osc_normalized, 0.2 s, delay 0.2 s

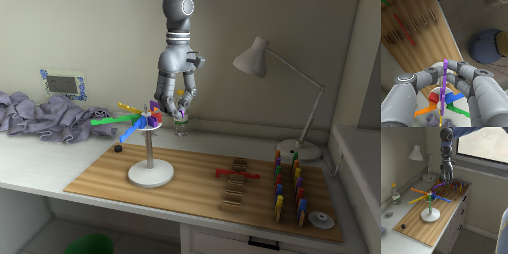R 612 -398 292, -5 3 -100, -86 51 6, 0, tips 0 -11 175, 15 11 177, -15 11 178. Base. Camera -56 -614 558, 88 24 -41, 25 -97 -1

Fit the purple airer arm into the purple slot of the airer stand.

[-0.002, -0.003, 0.000, 0.000, 0.000, 0.000, 1.00, 0.000, -0.043, 0.031, 0.000, 0.031, 0.018, 0.000, 0.036, 0.019, 0.000, 0.000, 0.000]
